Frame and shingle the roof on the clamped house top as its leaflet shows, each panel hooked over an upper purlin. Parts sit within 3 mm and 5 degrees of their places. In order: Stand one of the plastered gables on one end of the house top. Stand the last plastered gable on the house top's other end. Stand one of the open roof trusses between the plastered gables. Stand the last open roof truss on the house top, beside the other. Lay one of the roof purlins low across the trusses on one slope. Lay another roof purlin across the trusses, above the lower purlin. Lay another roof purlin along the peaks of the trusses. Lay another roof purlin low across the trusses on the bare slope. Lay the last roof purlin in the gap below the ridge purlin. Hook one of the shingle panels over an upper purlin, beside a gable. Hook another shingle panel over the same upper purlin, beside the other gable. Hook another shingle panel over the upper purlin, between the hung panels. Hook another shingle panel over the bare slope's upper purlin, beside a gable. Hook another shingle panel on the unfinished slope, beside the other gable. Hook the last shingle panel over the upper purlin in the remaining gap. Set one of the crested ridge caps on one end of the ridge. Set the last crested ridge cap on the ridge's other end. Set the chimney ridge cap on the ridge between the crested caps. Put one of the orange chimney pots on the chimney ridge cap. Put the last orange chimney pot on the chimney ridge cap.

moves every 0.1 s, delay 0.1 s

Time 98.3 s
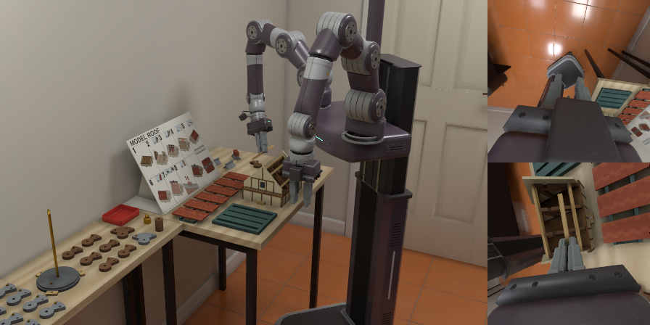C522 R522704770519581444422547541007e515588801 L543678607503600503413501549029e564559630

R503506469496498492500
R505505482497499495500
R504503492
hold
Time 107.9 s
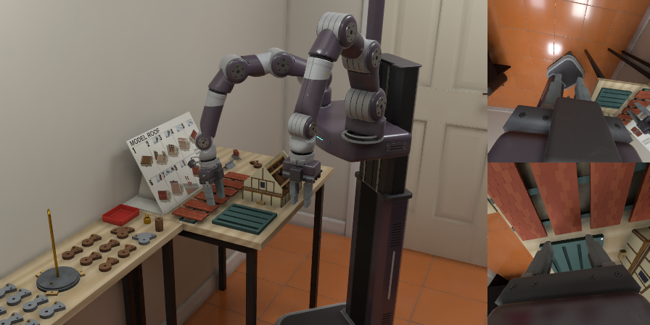C522 R478727712518598490546500589065e494607728 L543678607503600503413501549029e565559630

R502514501
R503521501501500499500
R502517501
R501509501
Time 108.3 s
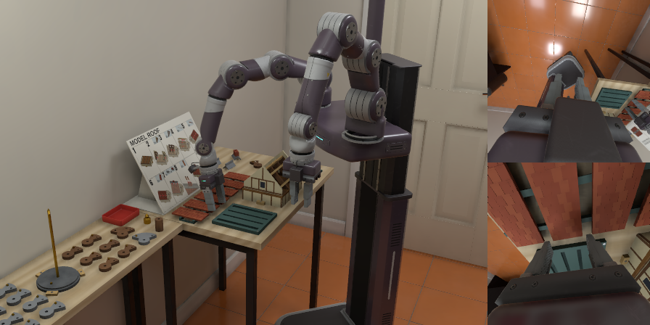C522 R479734712520598492546499589065e494613728 L543678607503600503413501549029e565559630

R501505501
R501504501
hold
hold
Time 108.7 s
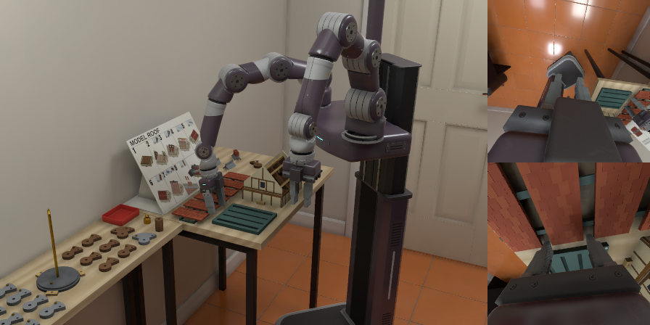C522 R479736712519598491546499589065e493615728 L543678607503600503413501549029e565559630

hold
R501499500500500500460
R501499500500500500460
R501499501500500500460
R501500501500500501490
